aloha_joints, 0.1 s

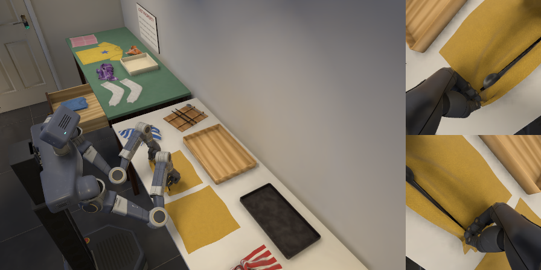R joints 29 65 -68 93 55 -103 43, 472 -108 854, -42 -6 -91, 90 13 -42, 0, tips 15 40 126, 24 46 124, 7 51 127, -10 43 56, -22 42 51. L joints -52 63 66 95 -55 -104 -37, 466 130 857, -42 6 -91, -90 12 42, 0, tips 14 -41 125, 21 -51 126, 3 -47 126, -13 -47 122, -27 -49 109. Torso joints 485. Base. Camera 112 -1120 2159, 38 65 -66, 87 -50 0
[-0.907, 1.104, 1.145, 1.661, -0.964, -1.822, -0.641, 0.00, 0.014, -0.041, 0.125, 0.021, -0.051, 0.126, 0.003, -0.047, 0.126, -0.013, -0.047, 0.122, -0.027, -0.049, 0.109, 0.508, 1.139, -1.178, 1.618, 0.966, -1.793, 0.749, 0.00, 0.015, 0.040, 0.126, 0.024, 0.046, 0.124, 0.007, 0.051, 0.127, -0.010, 0.043, 0.056, -0.022, 0.042, 0.051, 0.485, 0.000, 0.000, 0.000]

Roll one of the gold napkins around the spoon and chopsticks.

[-0.896, 1.106, 1.144, 1.647, -0.965, -1.819, -0.641, 0.00, 0.020, -0.078, 0.105, 0.019, -0.030, 0.116, 0.005, -0.037, 0.120, -0.013, -0.047, 0.122, -0.028, -0.049, 0.109, 0.504, 1.141, -1.175, 1.600, 0.973, -1.793, 0.739, 0.00, 0.018, 0.068, 0.113, 0.020, 0.035, 0.119, 0.005, 0.037, 0.119, -0.010, 0.042, 0.057, -0.021, 0.041, 0.052, 0.485, 0.000, 0.000, 0.000]
